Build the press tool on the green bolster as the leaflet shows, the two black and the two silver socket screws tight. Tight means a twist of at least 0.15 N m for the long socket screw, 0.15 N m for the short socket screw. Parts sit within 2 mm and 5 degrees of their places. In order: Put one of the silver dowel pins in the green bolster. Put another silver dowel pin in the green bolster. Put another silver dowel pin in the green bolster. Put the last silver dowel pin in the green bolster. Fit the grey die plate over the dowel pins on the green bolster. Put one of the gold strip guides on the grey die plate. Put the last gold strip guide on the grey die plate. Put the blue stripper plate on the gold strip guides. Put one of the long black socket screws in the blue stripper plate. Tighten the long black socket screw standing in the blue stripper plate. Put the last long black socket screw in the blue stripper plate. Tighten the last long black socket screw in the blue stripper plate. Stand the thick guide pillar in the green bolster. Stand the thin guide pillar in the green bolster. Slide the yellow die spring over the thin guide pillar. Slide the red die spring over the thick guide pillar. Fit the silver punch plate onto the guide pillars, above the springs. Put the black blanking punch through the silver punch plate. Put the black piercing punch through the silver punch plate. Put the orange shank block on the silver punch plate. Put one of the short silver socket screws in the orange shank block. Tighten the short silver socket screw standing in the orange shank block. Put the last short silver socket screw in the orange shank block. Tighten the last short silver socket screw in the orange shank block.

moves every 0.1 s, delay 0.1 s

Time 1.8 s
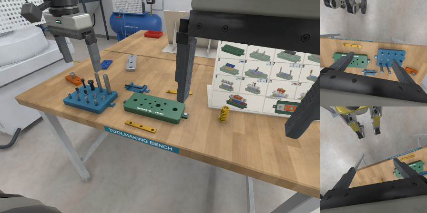C540 R519528286499600499413500549110e582484253 L443546357500600500413500549110e399497301 E529539

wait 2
L499500500
L498500499500500499500
L497499498500500498500
L497499497500500498500
L496500497499500498500e496501495
L496500496499500497500e495502494
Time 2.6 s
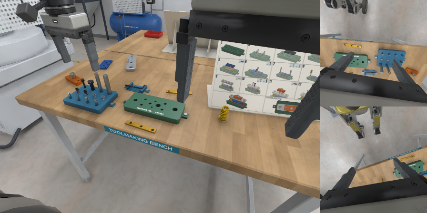C540 R519528286499600499413500549110e582484253 L442545356503600500413502549110e396498299 E529539

L496499495499500496500e492505493
L495500494499501495500e491508493
L495500494499501494500e491509493
L497501494499501494500e490511493
L498501493499502494500e491511494
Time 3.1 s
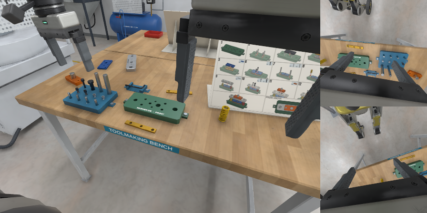C540 R519528286499600499413500549110e582484253 L439545353512599498414511549110e392503296 E529539

L499502492499503493500e491513494
L501502491499503492500e491516495
L503502491499504492500e492517496
L505503492498506491500e493518498
L508503492498507491500e494519499
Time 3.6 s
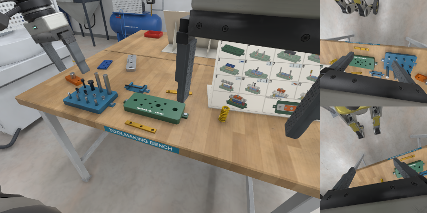C540 R519528286499600499413500549110e582484253 L440546349524597495419523554110e388509293 E529539

L512502491499508490500e496519501
L515501490500509490500e497520502
L517499490500510491500e499520505
L519498490500511491500e501519508
L521497491500512491500e503519510
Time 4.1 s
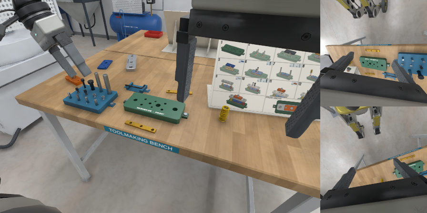C540 R519528286499600499413500549110e582484253 L446547344540591489434537565110e386520294 E529539

L523495490501514491500e505517512
L525494489502515491500e507515513
L526492488503516492500e509514515
Re501498500 L527490487503517493500e511509517
Re500499499 L527488486504517494500e512504517
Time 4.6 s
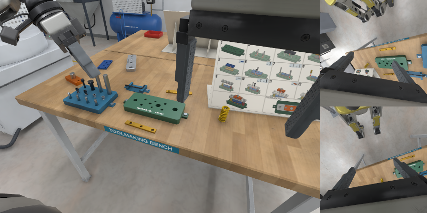C540 R519529286499600499413500549110e582484253 L459544338550584479461544581110e389530301 E529539

Re500500498 L528485484505519495500e515502519
Re499500499 L526484484506519496500e515498519
L523485484506518497500e516496517
Re500499499 L521485483507517498500e515491516
L519485482507517500500e515488514
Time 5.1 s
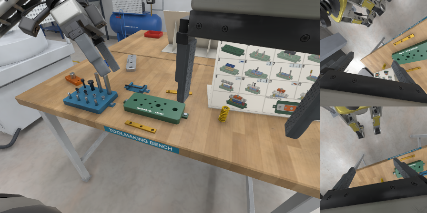C540 R519529286499600499413500549110e582484253 L474536329547583469497536593110e398529312 E529539

Re501504502 L517484481508517501500e516485513
L515485482508516502500e516482512
L513487483508515503500e514480509
L510488483509514503500e512479506
L508488484509513504500e512477504
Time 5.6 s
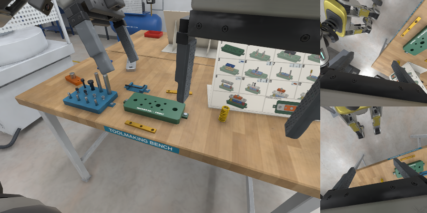C540 R519528286499600499413500549110e582484253 L482529320536588469522524594110e405520317 E529539

L506489485508512505500e511476502
L504490486508511505500e510476500
L503491487509510505500e509476498
L501491488509508506500e508476496
L500492489508507506500e507478495
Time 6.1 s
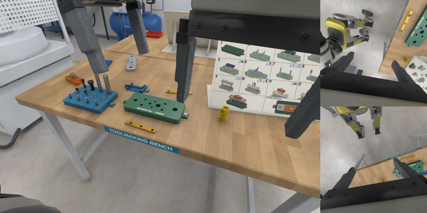C540 R519528286499600499413500549110e582484253 L485523312522595478542511590110e411508318 E529539

L499493491507506506500e506479494
L499494492507505506500e504479492
L498495493506505505500e504481492
L498495494505504505500e503484492
L497495495505503504500e503486492
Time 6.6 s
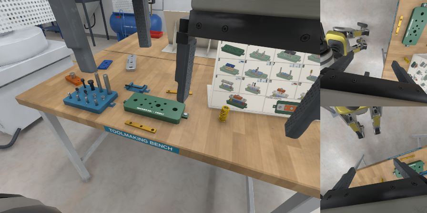C540 R519528286499600499413500549110e582485253 L484519307508599491551504586110e415494314 E529539

L497496496505502504500e502487492
L498497496504502503500e501489493
L498497497503502503500e501491494
L498498498502501502500
L499499498502500501500
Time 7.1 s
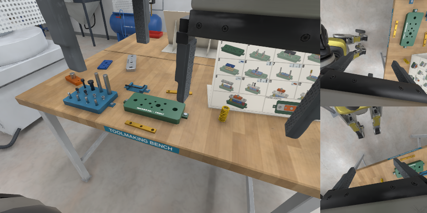C540 R519528286499600499413500549110e582484253 L483517305502600498554501584110e415489311 E529539

L499499499501500501500
hold
hold
hold
B500500505
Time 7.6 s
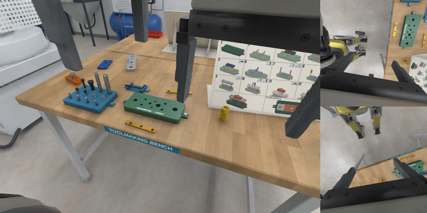C540 R519528286499600499413500549110e582484253 L482517305500600500555500584110e416488310 E529539

B500500515
B500500529
B500500542
R499500500 L499500500 B500500553
B500500562
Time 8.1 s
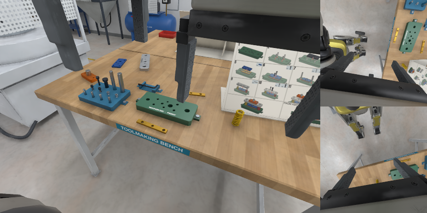C540 R519528286499600499413500549110e582484253 L482517305500600500555500584110e415488310 E529539

B500500569
B500500573
B500500574
B500500573
B500500569
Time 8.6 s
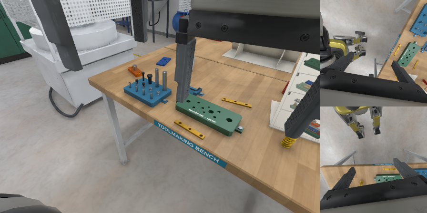C540 R519528286499600499413500549110e583484251 L482517305500600500555500584110e418489312 E529539

B500500562
R500500500 B500500553
B500500542
B500500529
B500500515
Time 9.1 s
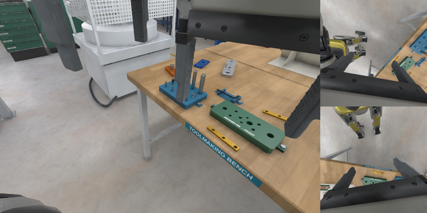C540 R519528286500600499413500549110e582484253 L482517305500600500555500584110e416489310 E529539

R501500500 L501500500 B504500504
B514500499
B529500499
B543500500
B553500500
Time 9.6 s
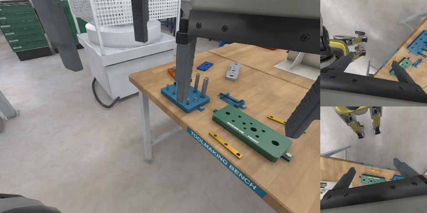C539 R519528286500600500413500549110e581484252 L482517305500600500555500584110e415489309 E529539

B557500500
B556500500
B550500500
B541500500
B528500500
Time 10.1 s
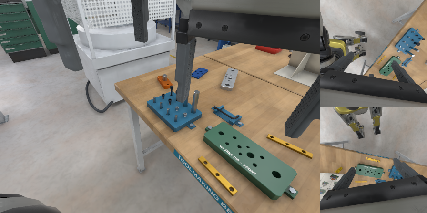C540 R519528286499600499413500549110e581484251 L482517305500600499555501584110e414488308 E529539

L499499498501500500500 B512500499
B501500494
B498500485
B499500481
B501500488
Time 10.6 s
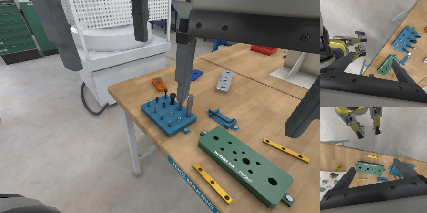C539 R519528286499600499413500549110e582484254 L482517305500600500555500584110e415488310 E529539

hold
hold
hold
hold
R512504494500501500500 L504512508500500500482
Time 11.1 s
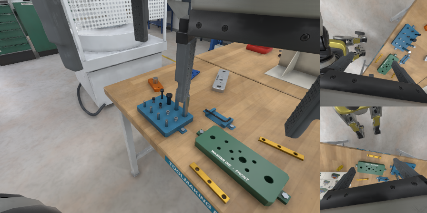C540 R519528286499600499413500549110e582484253 L482517305500600500555500584110e416488310 E529539

R525508486500503500500 L508524516500500500460
R538512480500505500500 L513535523500500500468
R544515477500506500500e540512469 L515542528500500500460e505514513
R547516475500507500500e541514463 L515546530e507514513
R548516474500508500500e539517459 L515547531500500500491e509515514
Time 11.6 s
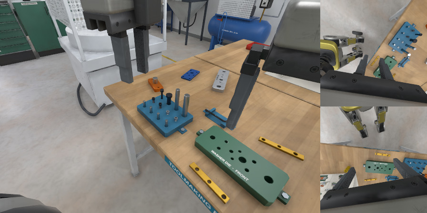C540 R539535275499600500418499557110e601490239 L489536317500600500554501584030e418495317 E529539

R549516473499509499500e536521456 L516547531e511516515
R549516473499509499500e531524453 L516547531e513515515
R549516474500508500500e527526450 L516547531e515515514
R549516474500508500500e522529447 L516547531e516516514
R549516474499508499500e516530447 L516547531e518517513
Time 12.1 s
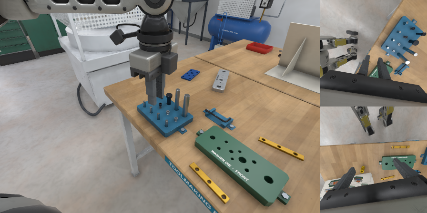C540 R563543262499600500427499568110e615501218 L496559332499600499555501584024e424502323 E529539

R548516474499508499500e510531447 L515547531e520517513
R547515474500508499500 L514548528e519519512
R545514475500507499500 L511548523e517519510
R537511480499505499500 L507542514
R526508487499503499500 L503533506
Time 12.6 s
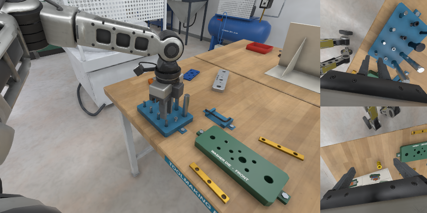C540 R588551248499600500437499578110e620518189 L503585346499600499555501584024e435512330 E529539

R514504494 L501524502
L500517501
L500510501
L500505500
hold
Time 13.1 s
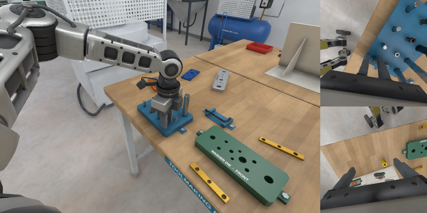C540 R593553246500600500439500579110e619522183 L504595347500600500555501584024e437518331 E529539

hold
hold
L500499500500500500476
hold
hold
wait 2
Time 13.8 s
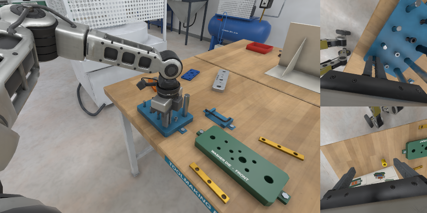C540 R593553246500600500439500579110e619522183 L504595347500600500555500584009e437518331 E529539

hold
L500488500
L502475499
L513467495e507483498
L526466490e520481499
L541476485e536487501
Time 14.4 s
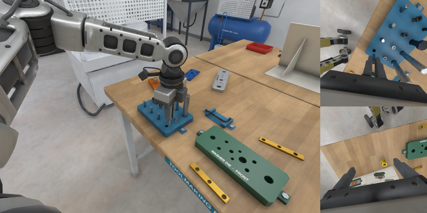C540 R593553246500600500438500579110e619522183 L508585346500600500555500584009e438514331 E529539

L552490481e546494501
L556496479e552496498
L556496478500500499500
L556496478
L553500480
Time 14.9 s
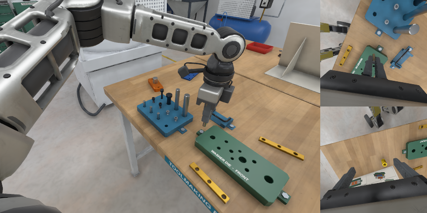C540 R593553246500600500439500579110e619522183 L536579335499600500555501584009e463510330 E529539

L539511485e538508490
L523521491e522511494
L510523497e511511498
L502520500
L500511501
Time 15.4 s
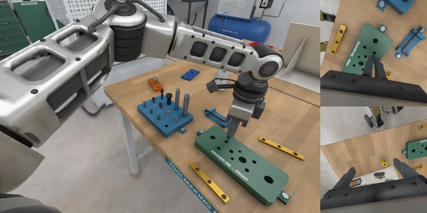C540 R593553246500600500439500579110e619522183 L551588329500600500555500584009e481516326 E529539

hold
L500500500
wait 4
L499500501
L499501502500500499500
L500503502
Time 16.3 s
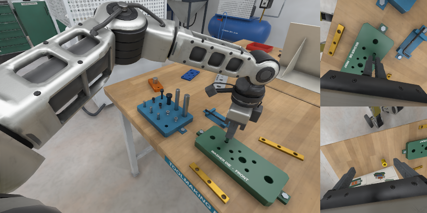C540 R593553246500600500439500579110e619522183 L551589330501600500555500584009e480517326 E529539

L500504500
L500505499
L500505500
L500505500
L499506500
